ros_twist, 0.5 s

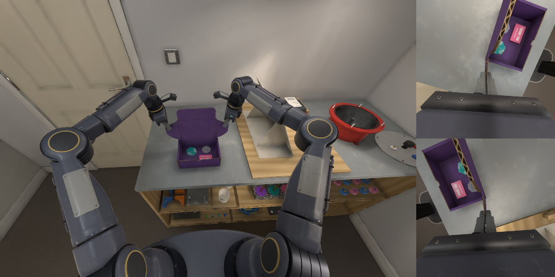R 624 -138 182, 7 21 -97, 97 -26 1, 2. L 626 147 182, 5 -22 -97, -98 -21 -1, 2. Base. Head -4 48. Camera 53 -6 718, 67 -5 -74, -8 -100 0

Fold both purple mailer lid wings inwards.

right_twist: {linear: {x: -0.042, y: 0.030, z: 0.000}, angular: {x: 0.00, y: 0.00, z: -1.14}}
right_gripper: {position: 0.000}
left_twist: {linear: {x: -0.044, y: -0.028, z: 0.000}, angular: {x: 0.00, y: 0.01, z: 1.18}}
left_gripper: {position: 0.000}
cmd_vel: {linear: {x: 0.000, y: 0.000}, angular: {z: 0.000}}
head: {pan: 0.00, tilt: 0.00}
